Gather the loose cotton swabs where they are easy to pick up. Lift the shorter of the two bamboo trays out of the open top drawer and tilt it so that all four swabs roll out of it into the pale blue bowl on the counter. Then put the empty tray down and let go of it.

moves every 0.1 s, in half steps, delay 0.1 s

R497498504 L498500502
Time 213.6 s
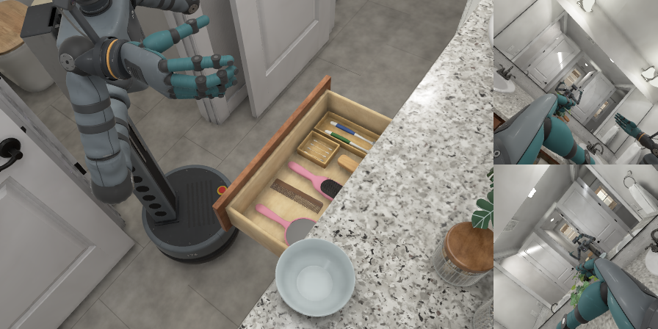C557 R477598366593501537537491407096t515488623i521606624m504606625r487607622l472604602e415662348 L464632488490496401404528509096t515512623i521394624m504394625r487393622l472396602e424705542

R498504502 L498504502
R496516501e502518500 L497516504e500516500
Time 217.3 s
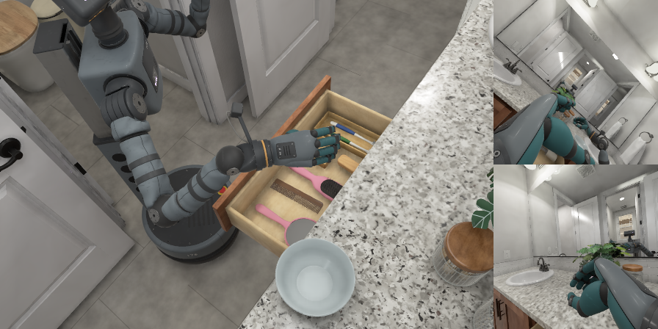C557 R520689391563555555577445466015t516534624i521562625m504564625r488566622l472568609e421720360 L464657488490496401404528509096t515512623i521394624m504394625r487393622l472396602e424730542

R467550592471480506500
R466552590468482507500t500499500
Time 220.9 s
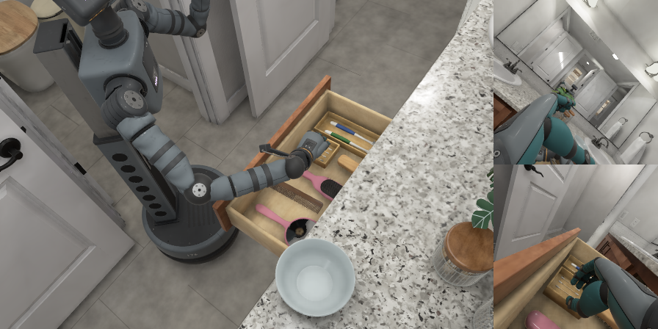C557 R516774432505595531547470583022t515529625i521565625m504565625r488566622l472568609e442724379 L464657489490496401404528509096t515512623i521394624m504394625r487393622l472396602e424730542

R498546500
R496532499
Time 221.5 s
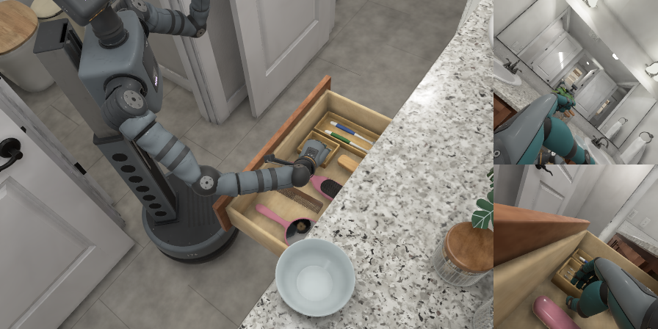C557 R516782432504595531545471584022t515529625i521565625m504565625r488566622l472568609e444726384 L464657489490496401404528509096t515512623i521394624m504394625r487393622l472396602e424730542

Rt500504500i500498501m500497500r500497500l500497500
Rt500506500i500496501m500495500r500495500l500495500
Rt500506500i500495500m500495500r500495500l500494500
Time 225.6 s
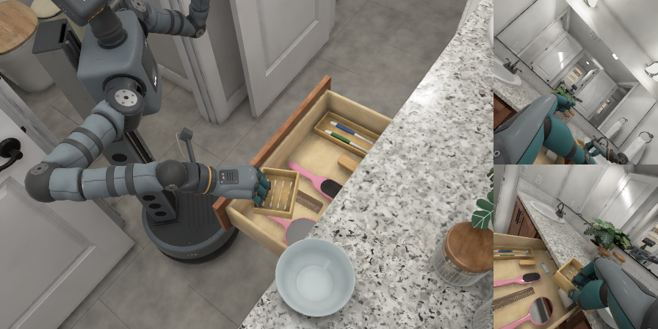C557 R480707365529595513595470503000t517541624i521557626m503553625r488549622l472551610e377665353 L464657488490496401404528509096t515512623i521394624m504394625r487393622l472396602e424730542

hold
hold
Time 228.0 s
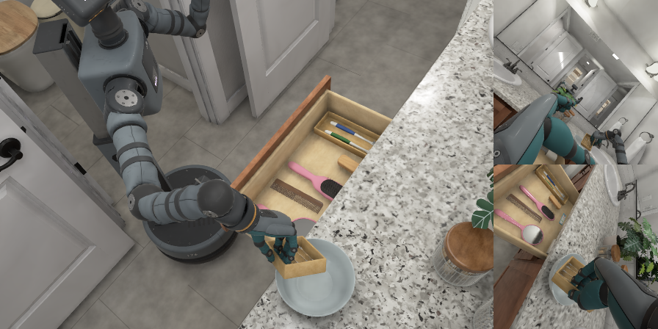C557 R491698320501585447579532553000t516541624i522556626m503553625r487550622l472551610e426687352 L464657488490496401404528509096t515512623i521394624m504394625r487393622l472396602e423730542

R515482470468484513500
R515484472466484513500
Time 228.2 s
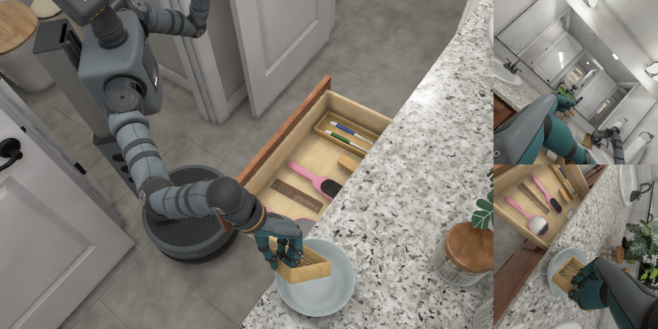C557 R493696316500578438573542553000t516541624i522556626m503553625r488550622l472551610e431685354 L464657488490496401404528509096t515512623i521394624m504394625r487393622l472396602e423730542

R514486474466484511500
R513488480466484509500
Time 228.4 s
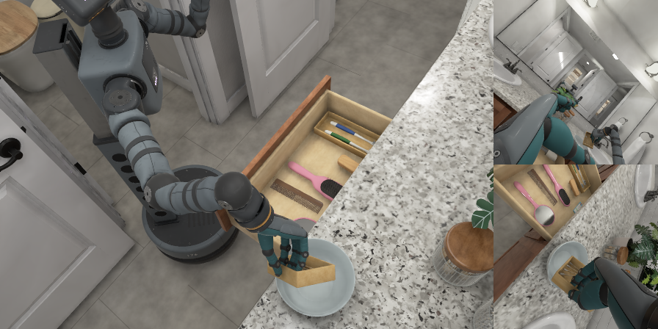C557 R495695313501570429568552552000t516541624i522556626m503553625r488550622l472551610e433684355 L464657488490496401404528509096t515512623i521394624m504394625r487393622l472396602e423730542

R513490484466486509500
R510490487466488511500
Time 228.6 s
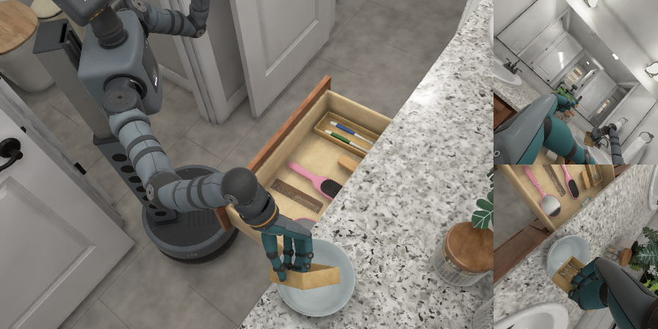C557 R496694310503560420563561548000t516541624i522556626m503553625r488550622l472551610e434685355 L464657488490496401404528509096t515512623i521394624m504394625r487393622l472396602e423730542

R509492493466488511500
R509494497466488509500
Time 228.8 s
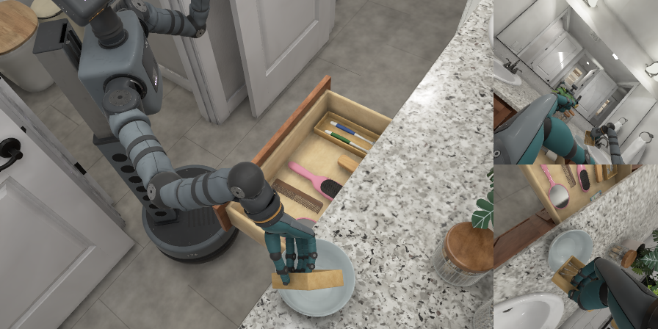C557 R498692309504550413558570543000t516541624i522556626m503553625r488550622l472551610e434685355 L464657488490496401404528509096t515512623i521394624m504394625r487393622l472396602e423730542

R506496501465490507500
R505498507465490507500
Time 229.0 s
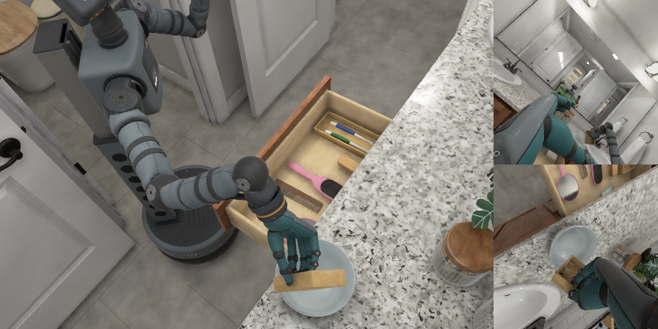C557 R499692308506538408554576535000t516541624i522556626m503553625r488550622l472551610e432687355 L464657488490496401404528509096t515512623i521394624m504394625r487393622l472396602e423730542

R504500511465492507500
R502502514467494507500
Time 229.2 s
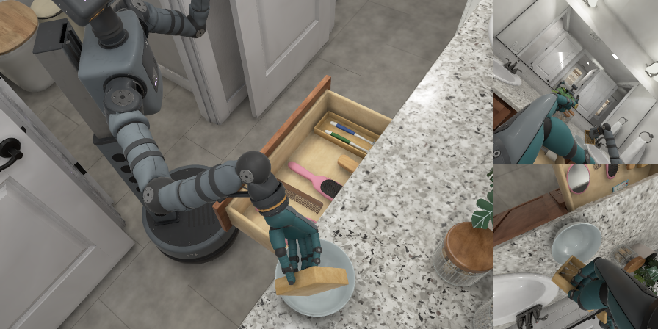C557 R500691309509525404551582526000t516541624i522556626m503553625r488550622l472551610e430688353 L464657488490496401404528509096t515512623i521394624m504394625r487393622l472396602e423730542

R499502518467494507500
R499504520467494505500
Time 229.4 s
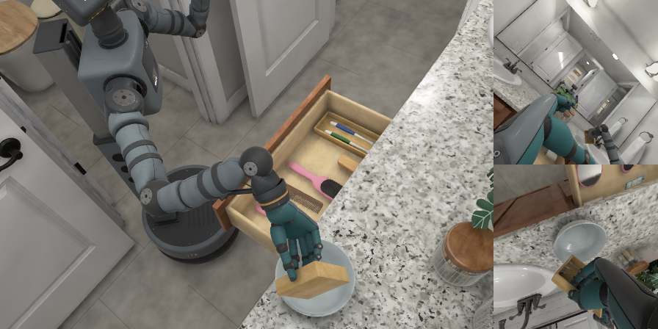C557 R500691311510513401548586516000t516541624i522556626m503553625r488550622l472551610e428689353 L464657488490496401404528509096t515512623i521394624m504394625r487393622l472396602e423730542

R499506520467496503500
R499506520467498501500
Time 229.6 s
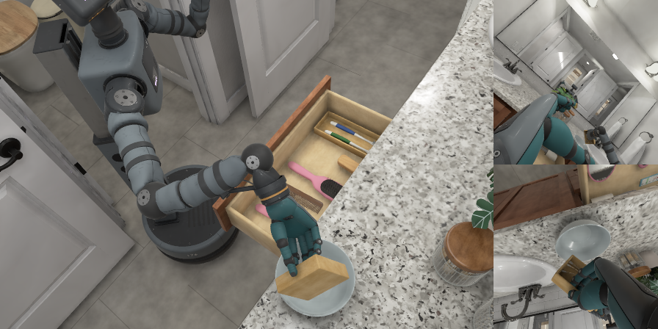C557 R501692313512500401547588506000t516541624i522555626m503553625r488550622l472551610e426690352 L464657488490496401404528509096t515512623i521394624m504394625r487393622l472396602e423730542

R499508520469498501500
R497510520469498501500
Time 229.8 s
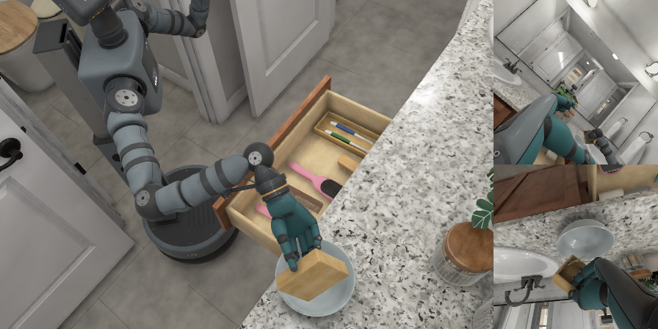C557 R501692315513488402546589496000t516541624i522555626m503553625r488550622l472551610e425690351 L464657488490496401404528509096t515512623i521394624m504394625r487393622l472396602e423730542

R497512518470498499500
R497512518470498499500
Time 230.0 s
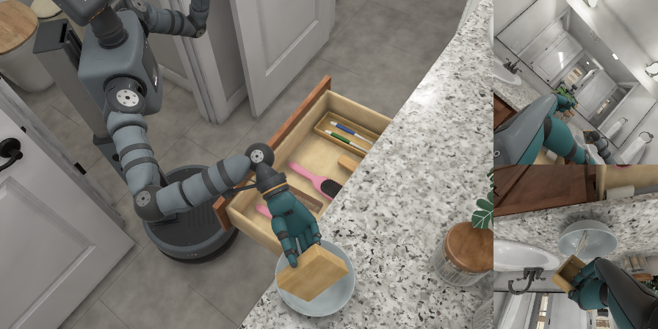C557 R501693317514477404546587486000t516541625i522555626m503553625r488550622l472551610e424691351 L464657488490496401404528509096t515512623i521394624m504394625r487393622l472396602e423730542

R495514517470500499500
R495516517470500497500
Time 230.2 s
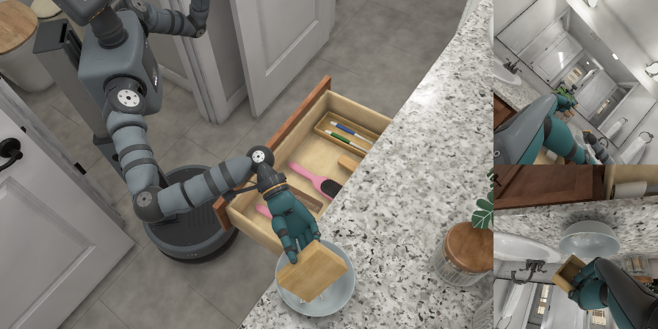C557 R500694319514466407547585476000t516541625i522555626m503553625r488550622l472551610e424692351 L464657488490496401404528509096t515512623i521394624m504394625r487393622l472396602e423730542

R496516515470500495500
R496514514476498496500
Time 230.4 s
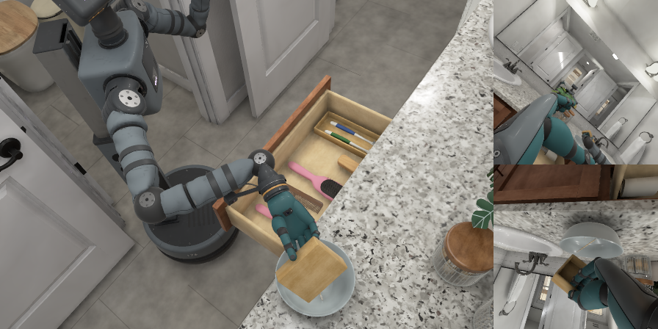C557 R500696320513455412548581466000t516540625i522555626m503553625r488550622l472551610e424694351 L464657488490496401404528509096t515512623i521394624m504394625r487393622l472396602e423730542

R494510509484498498500
R495502505
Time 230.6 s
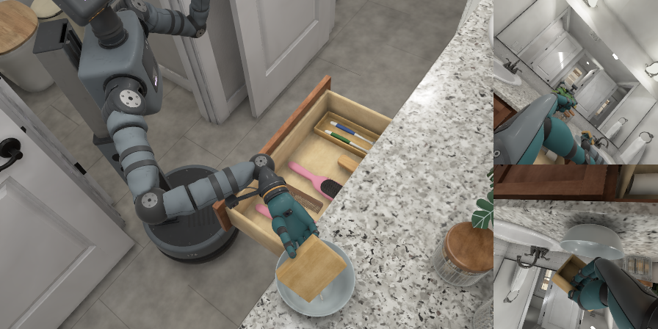C557 R500697322514450415549578462000t516540625i522555626m503553625r488550622l472551610e423695351 L464657488490496401404528509096t515512623i521394624m504394625r487393622l472396602e423730542

hold
hold
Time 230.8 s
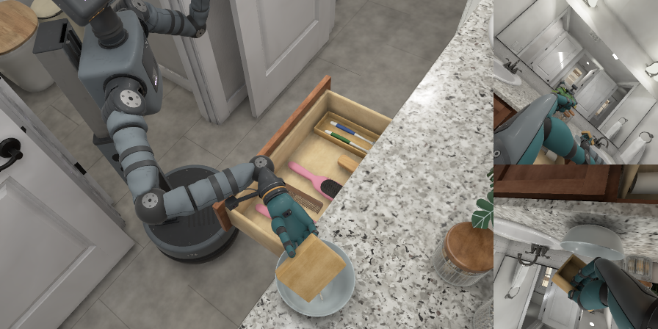C557 R500697322514449415549578461000t516540625i522555626m503553625r488550622l472551610e423695351 L464657488490496401404528509096t515512623i521394624m504394625r487393622l472396602e423730542

R507494509503502496500
R517488519507504493500
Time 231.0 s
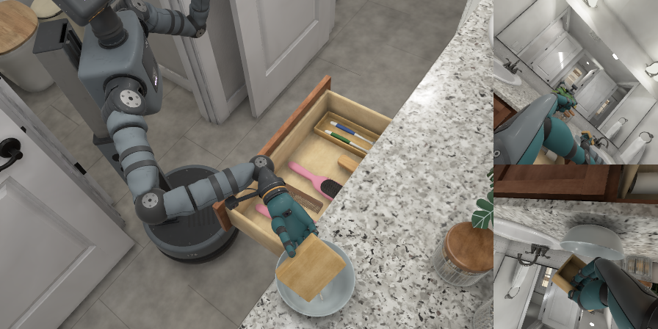C557 R501697322513450414550578462000t516540625i522555626m503553625r488550622l472551610e425696352 L464657488490496401404528509096t515512623i521394624m504394625r487393622l472396602e423730542

R523486524514508486500
R520486525521512481500
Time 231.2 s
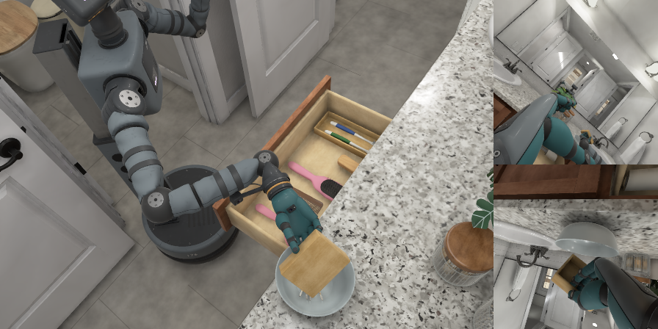C557 R503696325508454412552577464000t515540625i522555626m503553625r488550622l472551610e429698354 L464657488490496401404528509096t515512623i521394624m504394625r487393622l472396602e423730542

R521488524524512477500
R519488521526512476500e548504530
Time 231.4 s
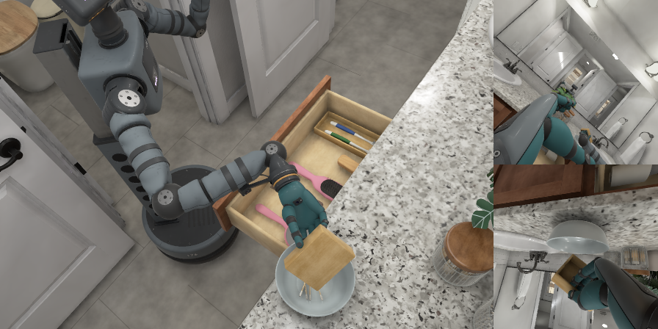C557 R506695327500462408557576469000t515540625i522555626m503553625r488550622l472551610e434699357 L464657488490496401404528509096t515512623i521394624m504394625r487393622l472396602e423730542

R519490521526514478500e548500532
R519490523526514478500
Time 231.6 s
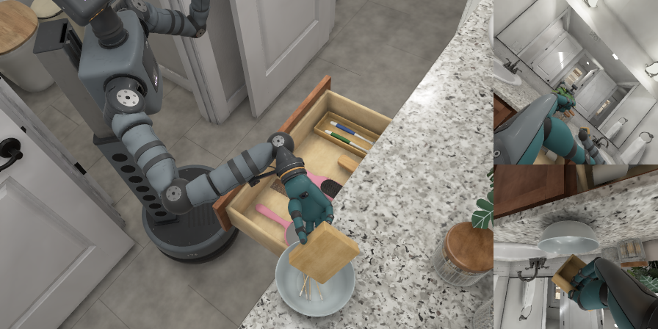C557 R508694329492472404562574473000t515540625i522555626m503553625r488550622l472551610e439699361 L464657488490496401404528509096t515512623i521394624m504394625r487393622l472396602e424730542

R519492523526512476500
R519492521526512476500
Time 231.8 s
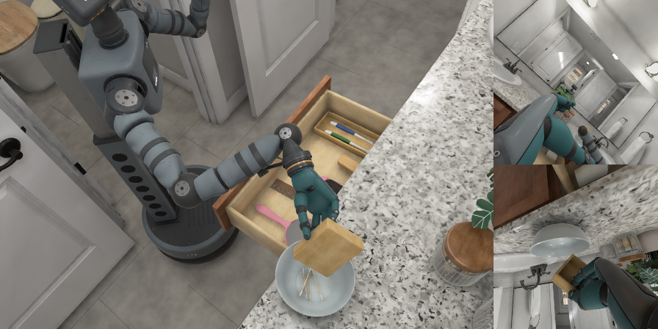C557 R510694331485483403567571477000t515540625i522555626m503553625r488550622l472551610e443699364 L464657488490496401404528509096t515512623i521394624m504394625r487393622l472396602e424730542

R519494521524512477500
R519494523524512477500
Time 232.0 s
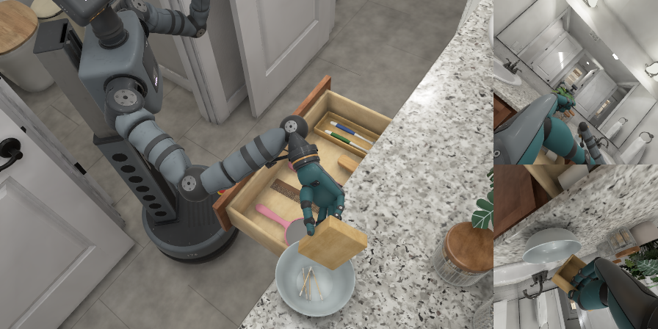C557 R512694333480494402572567481000t515540625i522555626m503553625r488550622l472551610e447698368 L464657488490496401404528509096t515512623i521394624m504394625r487393622l472396602e424730542

R519494521526512476500
R519496521526514476500
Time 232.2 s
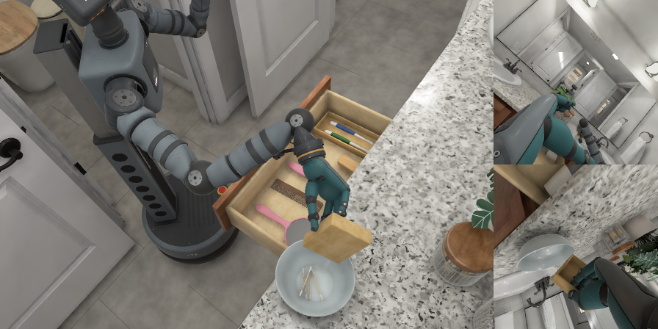C557 R514694336475506403577562484000t515540625i522555626m503553625r488550622l472551610e451697371 L464657488490496401404528509096t515512623i521394624m504394625r487393622l472396602e424730542

R519498521526514478500
R519498521526512478500
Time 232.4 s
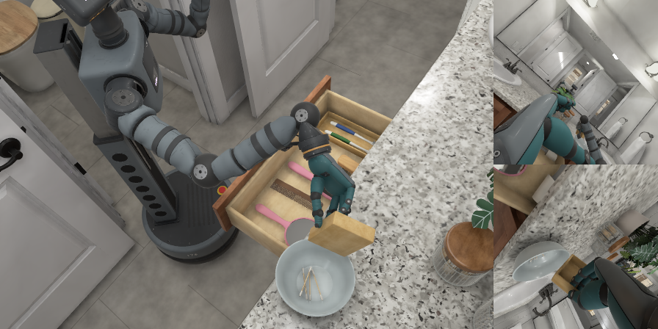C557 R516695338470518406581557485000t515540625i522555626m503553625r488550622l472551610e454695375 L464657488490496401404528509096t515512623i521394624m504394625r487393622l472396602e424730542

R517498521526512476500
R517500521526512476500
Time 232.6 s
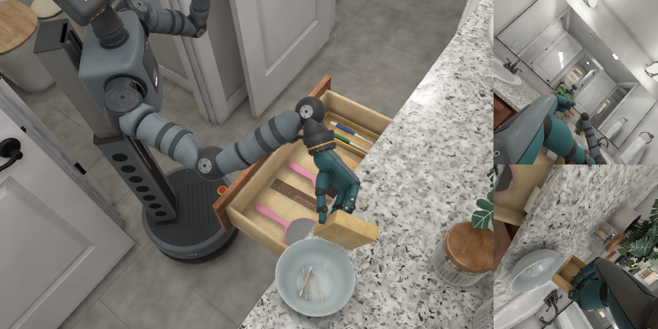C557 R519695340468530410585551487000t515540625i522555626m503553625r488550622l472551610e456693378 L464657488490496401404528509096t515512623i521394624m504394625r487393622l472396602e424730542

R517500521526512478500
R519500521524512477500
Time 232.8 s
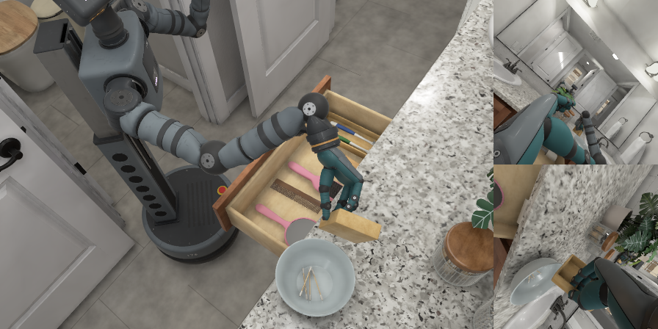C557 R521696342467542415588545487000t515540625i522555626m503553625r488550622l472551610e458691381 L464657488490496401404528509096t515512623i521394624m504394625r487393622l472396602e424730542

R517502519524514475500
R515506519526514476500
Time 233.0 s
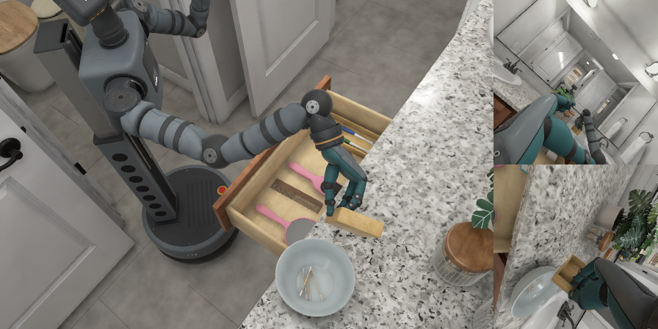C557 R523697345466552422591538486000t515540625i522555626m503553625r488550622l472551610e460689383 L464657488490496401404528509096t515512623i521394624m504394625r487393622l472396602e424730542

R515508519526512476500
R515510519526512478500
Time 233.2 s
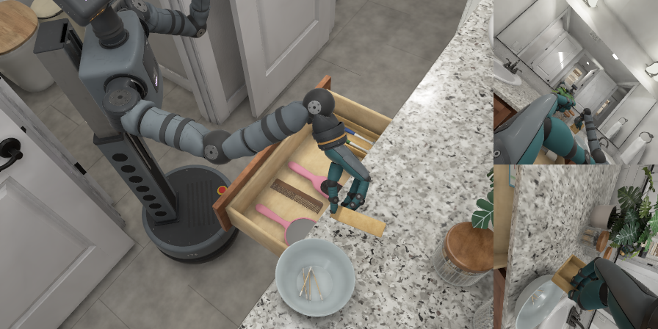C557 R525698347468563429594531485000t515540625i522555626m503553625r488550622l472551610e460688384 L464657488490496401404528509096t515512623i521394624m504394625r487393622l472396602e424730542

R514512516526512478500
R512514516526514476500
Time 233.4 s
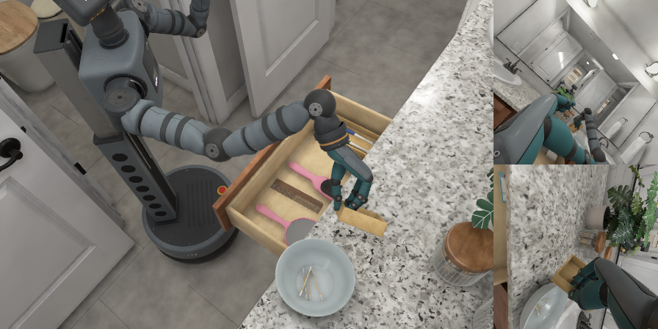C557 R528700349470572438595525484000t515540625i522555626m503553625r488550622l472551610e461687385 L464657488490496401404528509096t515512623i521394624m504394625r487393622l472396602e424730542

R510516514526514476500
R510518514526512476500
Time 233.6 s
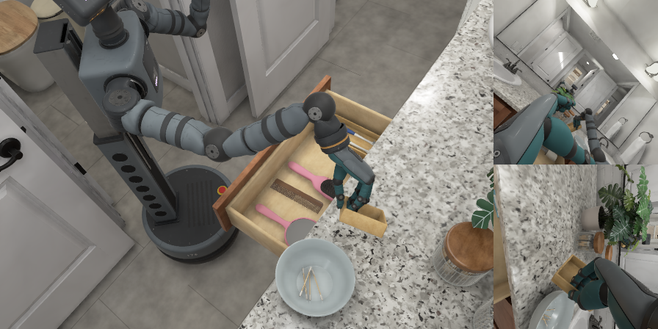C557 R529702351474581447596518480000t515540625i522555626m503553625r488550622l472551610e460688385 L464657488490496401404528509096t515512623i521394624m504394625r487393622l472396602e424730542

R508520511526512478500
R507522509526514478500
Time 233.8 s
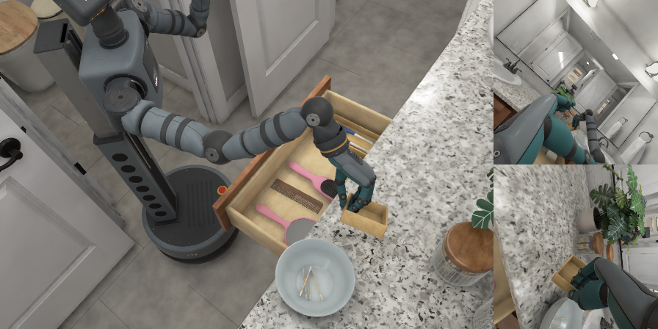C557 R531705352479588457597512478000t515540625i522555626m503553625r488550622l472551610e460690384 L464657488490496401404528509096t515512623i521394624m504394625r487393622l472396602e424730542

R505522507526514476500
R503524507526514476500
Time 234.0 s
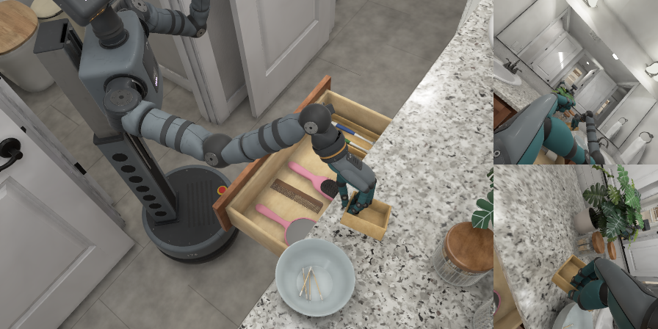C557 R532708353485593467596506473000t515540625i522555626m503553625r488550622l472551610e459694382 L464657488490496401404528509096t515512623i521394624m504394625r487393622l472396602e424730542

R501524506526514478500
R501526506526514478500
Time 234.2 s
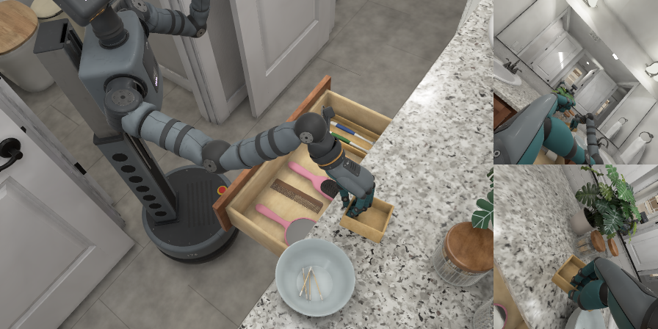C557 R533711354492597477595500468000t515540625i522555626m503553625r488550622l472551610e457697381 L464657488490496401404528509096t515512623i521394624m504394625r487393622l472396602e424730542

R501526504526512478500
R499526504526512478500
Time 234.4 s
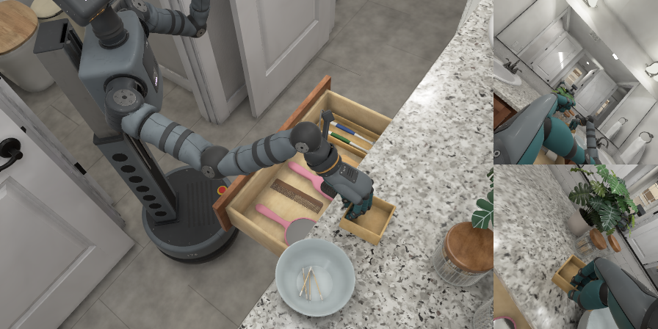C557 R534714355500599487593496463000t515540625i522555626m503553625r488550622l472551610e456702380 L464657488490496401404528509096t515512623i521394624m504394625r487393622l472396602e424730542

R497528504526514478500
R497532504524514477500
